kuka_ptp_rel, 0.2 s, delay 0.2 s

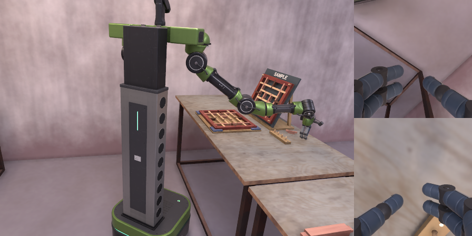R joints 70 48 51 42 -69 121, 412 -857 65, 17 -4 -98, -95 26 -18, 23, tips 0 -20 145, 12 20 146, -12 19 146. L joints -1 -4 132 -41 -103 -121, 439 284 76, 14 3 -99, 28 96 7, 23, tips 0 21 145, 12 -20 147, -12 -19 146. Torso joints 557. Base. Camera -1267 -796 677, 84 42 -34, 47 -88 5

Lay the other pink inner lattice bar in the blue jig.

R: PTP_REL {A1 0.00, A2 -0.06, A3 0.16, A4 -0.02, A5 -0.06, A6 0.05}
L: PTP_REL {A1 0.05, A2 -0.02, A3 0.02, A4 0.04, A5 0.03, A6 -0.02}
SET_base({forward -16.3, left -20.2, turn_left 4.82})
